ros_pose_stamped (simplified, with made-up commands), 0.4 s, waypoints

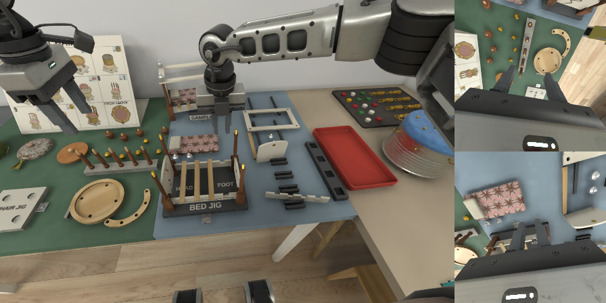R 496 -35 108, 0 0 -100, -1 -100 0, 21. L 450 266 207, 0 0 -100, -100 1 0, 59. Base. Head -6 49. Camera 118 -9 444, 66 -7 -75, -11 -99 0
right_pose: {position: {x: 0.4960, y: -0.0355, z: 0.1077}, orientation: {x: 1.000, y: -0.005, z: 0.000, w: 0.001}}
right_gripper: {position: 0.0207}
left_pose: {position: {x: 0.4504, y: 0.2661, z: 0.2071}, orientation: {x: 0.705, y: -0.710, z: 0.001, w: 0.002}}
left_gripper: {position: 0.0592}
base: {forward: 0.0000, left: 0.0000, turn_left: 0.000}
head: {pan: -0.112, tilt: 0.851}

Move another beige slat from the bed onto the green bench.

right_pose: {position: {x: 0.3734, y: 0.0047, z: 0.1009}, orientation: {x: 1.000, y: -0.005, z: 0.000, w: -0.001}}
left_pose: {position: {x: 0.4504, y: 0.2659, z: 0.2072}, orientation: {x: 0.705, y: -0.710, z: 0.001, w: 0.002}}
